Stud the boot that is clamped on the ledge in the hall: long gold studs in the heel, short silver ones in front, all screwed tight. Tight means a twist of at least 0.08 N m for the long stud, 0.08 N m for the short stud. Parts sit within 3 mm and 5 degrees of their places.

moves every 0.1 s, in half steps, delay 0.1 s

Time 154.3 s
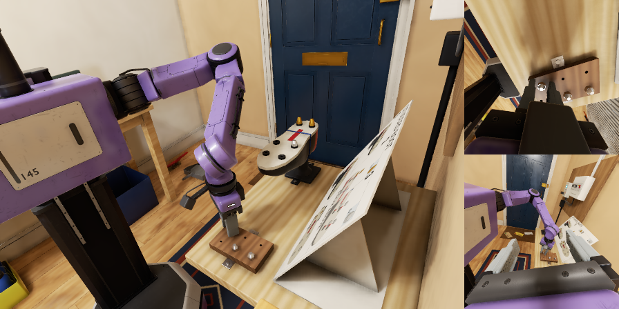C530 R411531326566516573572459444094e292536288 L481623368500600500539500408026e489537445

L500502500500500500483
hold
hold
hold
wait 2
L500478500
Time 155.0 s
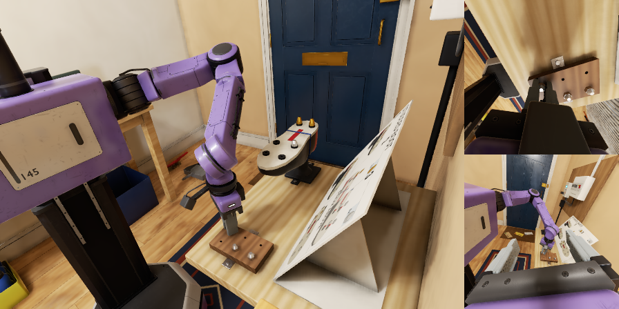C530 R411531326566516573572459444094e292536288 L481623368500600500539500408014e489537445

L500454498498494498500
L500424498492466495500
L502412498485434491500
L504412498477406490500e486492551
L508420495471394490500e488504551
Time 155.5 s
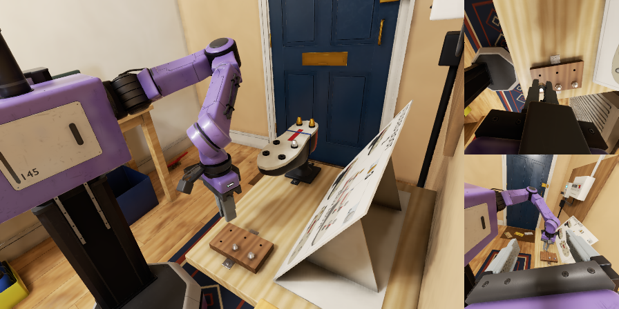C530 R411531326566515573572459444094e292536288 L481607368506600493567491427014e487534453

L510430497467388493500
L512436499463388495500
L512440505460388501500
L515442507458388505500
L519446512457388510500
